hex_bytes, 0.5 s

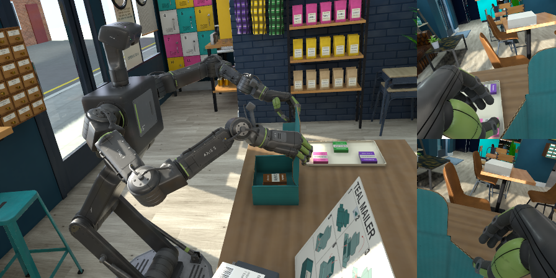R 218 485 922, 42 83 37, 89 -29 -35, 21, tips 16 30 124, 21 65 125, 4 67 125, -12 64 122, -28 66 109. L 269 485 1242, 29 83 -47, -95 30 -7, 20, tips 16 -31 123, 21 -65 125, 4 -66 125, -13 -66 121, -28 -68 109. Base. Camera 1523, -5 40 92, 99 12 0

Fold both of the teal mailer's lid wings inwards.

7767CE9508078157A1F218098587F08007C77FA8007D57FD8007EE8007FF7EB80077A83794F80B81386CF838067AF7EB8018347F58018257FC7FF80E800800810800800800800
